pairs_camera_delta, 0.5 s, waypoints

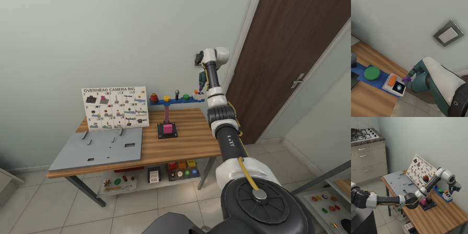R 166 -197 755, -7 79 60, -18 -60 78, 0, tips 15 37 124, 16 54 125, 6 45 63, -10 43 56, -22 42 51. Base. Head -41 36. Camera 645, 5 -77 -63

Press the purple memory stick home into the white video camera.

position x=-1 y=+1 z=+0 rotation rx=-0.1 ry=-0.1 rz=+0.0 thumb thumb_x=+3 thumb_y=+23 thumb_z=-9 index index_x=+5 index_y=-23 index_z=-11 middle middle_x=+0 middle_y=+0 middle_z=+0 ring ring_x=+0 ring_y=+0 ring_z=+0 little little_x=+0 little_y=+0 little_z=+0 | base forward=+0 left=+0 turn_left=+0.0 | head pan=+0.1 tilt=+0.0
